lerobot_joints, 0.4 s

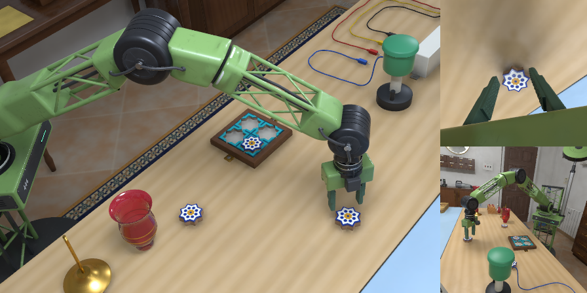R joints 13 59 63 0 59 -115, 1062 -235 43, 0 0 -100, 98 21 0, 59. Torso joints 547. Base. Camera 896 -1097 1098, -10 72 -69, 99 1 -13
{"j1.pos": 13.1, "j2.pos": 58.7, "j3.pos": 62.9, "j4.pos": -0.3, "j5.pos": 58.5, "j6.pos": -115.1, "grip.pos": 57, "t1.pos": 546.8, "forward.pos": 0.0, "left.pos": 0.0, "turn_left.pos": 0.0}

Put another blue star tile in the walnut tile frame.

{"j1.pos": 13.1, "j2.pos": 58.9, "j3.pos": 63.1, "j4.pos": -0.3, "j5.pos": 58.1, "j6.pos": -115.1, "grip.pos": 57, "t1.pos": 546.7, "forward.pos": 0.1, "left.pos": 0.2, "turn_left.pos": 0.0}
